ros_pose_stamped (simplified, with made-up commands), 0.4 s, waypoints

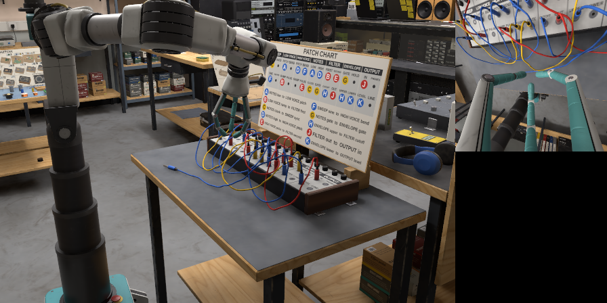R 477 -213 198, 0 33 -94, -48 -83 -29, 24, tips 0 -19 200, 16 9 200, -16 9 199. Base. Camera -19 -1448 607, 34 88 -34, 93 -37 -2
pose: {position: {x: 0.4768, y: -0.2126, z: 0.1976}, orientation: {x: -0.956, y: 0.243, z: 0.039, w: 0.163}}
gripper: {position: 0.0244}
thumb: {thumb_x: 0.0000, thumb_y: -0.0190, thumb_z: 0.1996}
index: {index_x: 0.0164, index_y: 0.0093, index_z: 0.1997}
middle: {middle_x: -0.0155, middle_y: 0.0090, middle_z: 0.1995}
base: {forward: 0.0000, left: 0.0000, turn_left: 0.000}

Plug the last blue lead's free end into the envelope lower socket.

pose: {position: {x: 0.4184, y: -0.0979, z: 0.1647}, orientation: {x: -0.961, y: 0.021, z: 0.065, w: 0.268}}
gripper: {position: 0.0249}
thumb: {thumb_x: 0.0000, thumb_y: -0.0192, thumb_z: 0.1997}
index: {index_x: 0.0163, index_y: 0.0095, index_z: 0.1995}
middle: {middle_x: -0.0159, middle_y: 0.0091, middle_z: 0.1996}
base: {forward: 0.0000, left: -0.0001, turn_left: 0.000}
